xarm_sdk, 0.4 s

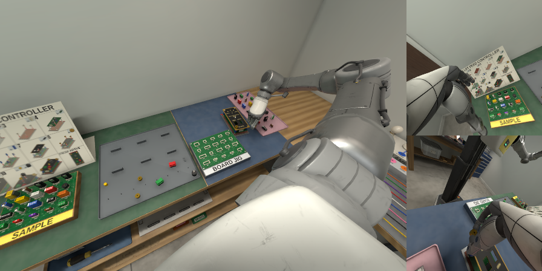R 376 -612 85, 1 0 -100, -28 96 0, 5, tips 17 36 122, 18 66 123, 7 49 67, -11 47 60. L 579 344 417, 0 0 -100, -100 0 0, 104, tips 9 10 133, 25 -112 135, 6 -113 135, -11 -113 131. Base. Head -39 48. Camera 114 -51 639, 51 -42 -75, -63 -77 0
right.set_servo_cartesian([376.3, -611.5, 85.1, -180.0, 0.5, -163.8])
right.set_gripper_position(41)
right.move_thumb(17.3, 36.2, 122.1)
right.move_index(18.4, 66.1, 123.0)
right.move_middle(6.8, 48.7, 67.3)
right.move_ring(-10.7, 47.1, 59.9)
left.set_servo_cartesian([579.2, 344.5, 417.4, 179.9, 0.0, -90.0])
left.set_gripper_position(850)
left.move_thumb(8.8, 9.9, 133.1)
left.move_index(24.9, -112.5, 134.8)
left.move_middle(6.5, -112.6, 135.3)
left.move_ring(-11.4, -113.3, 131.3)
base.move(0.0, 0.0, 0.0)
head.move(-39.3, 48.3)

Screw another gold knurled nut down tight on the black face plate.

right.set_servo_cartesian([403.0, -613.7, 86.7, -179.9, 0.0, -131.4])
right.set_gripper_position(0)
right.move_thumb(17.3, 44.2, 120.1)
right.move_index(19.5, 59.1, 119.9)
right.move_middle(6.9, 48.7, 67.2)
right.move_ring(-10.7, 47.2, 59.8)
left.set_servo_cartesian([579.5, 343.8, 417.5, 179.9, -0.1, -90.0])
base.move(0.0, -0.1, 0.0)
head.move(-39.2, 48.3)
